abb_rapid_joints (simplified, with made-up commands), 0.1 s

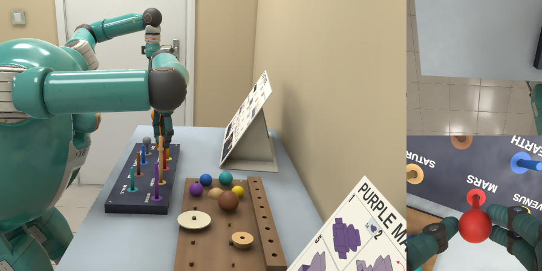R joints 113 27 -71 105 93 -93 -12, 364 73 111, 0 -1 -100, -41 91 -1, 25, tips 0 -23 145, 12 20 147, -12 20 147. L joints 133 132 -93 126 -71 104 -67, 283 460 216, 0 0 -100, 0 -100 0, 126, tips 0 75 145, 12 -74 147, -12 -74 147. Torso joints 417. Base. Camera 482 -1042 508, 0 95 -32, 100 1 3
T_ROB_R: MoveAbsJ [112.6,27.1,-71.3,105.2,92.9,-92.7,-11.9], v10, fine, tool0;
T_ROB_R: g_MoveTo 25.4;
T_ROB_R: Set_thumb [0.0,-22.6,145.5];
T_ROB_R: Set_index [11.5,19.6,146.7];
T_ROB_R: Set_middle [-11.5,20.3,146.5];
T_ROB_L: MoveAbsJ [133.3,132.0,-92.6,126.2,-71.4,103.8,-66.9], v10, fine, tool0;
T_ROB_L: g_MoveTo 126.1;
T_ROB_L: Set_thumb [0.0,75.1,145.4];
T_ROB_L: Set_index [11.5,-74.1,146.5];
T_ROB_L: Set_middle [-11.5,-74.1,146.5];
Set_torso [417.3];
Set_base [0.0,0.0,0.0];

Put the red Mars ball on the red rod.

T_ROB_R: g_MoveTo 30.7;
T_ROB_R: Set_thumb [0.0,-25.6,145.4];
T_ROB_R: Set_index [11.5,23.6,146.7];
T_ROB_R: Set_middle [-11.5,24.3,146.5];
